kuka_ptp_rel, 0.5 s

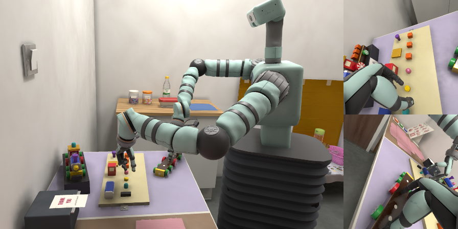R joints 98 20 -111 93 77 -19 28, 391 112 38, 0 0 -100, 12 99 0, 57, tips 13 -11 103, 13 82 105, 6 36 62. L joints 36 61 -28 88 99 -86 24, 497 350 64, -32 1 -95, -87 41 30, 19, tips 13 -17 104, 13 -62 106, 6 -36 62. Torso joints 260. Base. Camera 145 1145 517, 24 -93 -27, -96 -26 5

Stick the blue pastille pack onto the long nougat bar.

R: PTP_REL {A1 -0.09, A2 -0.07, A3 -0.07, A4 -0.13, A5 0.07, A6 0.10, A7 -0.16}
R: GRIP(53.5)
L: PTP_REL {A1 -3.45, A2 3.43, A3 0.56, A4 6.18, A5 -17.60, A6 4.27, A7 20.10}
L: GRIP(19.5)
